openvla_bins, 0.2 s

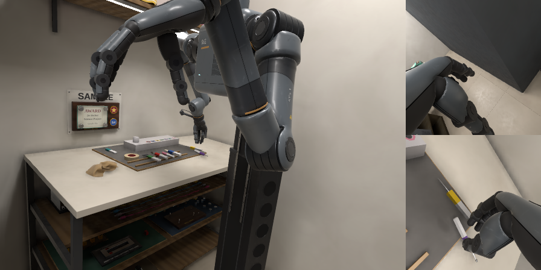R -30 36 1397, -9 100 -4, 38 7 92, 24, tips 17 27 124, 25 67 125, 6 67 125, -13 40 66. L -83 -60 341, -11 97 20, 89 1 46, 96, tips 17 13 122, 29 -106 123, 6 -107 125, -18 -107 121. Base. Camera 402, 11 -97 -20

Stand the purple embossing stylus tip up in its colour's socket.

129 128 126 119 181 135 64 128 128 128 128 128 128 128 128 128 128 128 128 128 128 128 128 128 128 255 128 128 128 128 128 128 128 128 128 128 128 128 128 128 128
